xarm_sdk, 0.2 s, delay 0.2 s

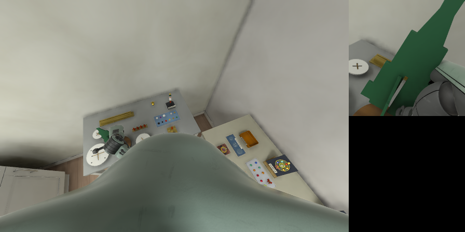R 360 383 962, 0 18 -98, 95 30 6, 0, tips 24 49 148, 30 66 150, 9 67 149, -13 51 67. Base. Camera 95 -1 1728, 49 0 -87, -1 -100 0
arm.set_servo_cartesian([360.5, 383.4, 962.3, 176.8, -10.1, 108.1])
arm.set_gripper_position(0)
arm.move_thumb(24.2, 48.7, 148.4)
arm.move_index(29.6, 66.4, 150.2)
arm.move_middle(8.9, 66.7, 149.3)
arm.move_ring(-13.5, 51.3, 66.9)
base.move(0.0, 0.0, 0.0)

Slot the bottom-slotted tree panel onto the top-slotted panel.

arm.set_servo_cartesian([360.3, 381.8, 951.6, 176.8, -9.6, 107.9])
arm.move_thumb(23.4, 77.2, 135.6)
arm.move_index(27.2, 51.3, 144.1)
arm.move_middle(7.3, 54.4, 142.8)
arm.move_ring(-13.5, 51.4, 66.8)
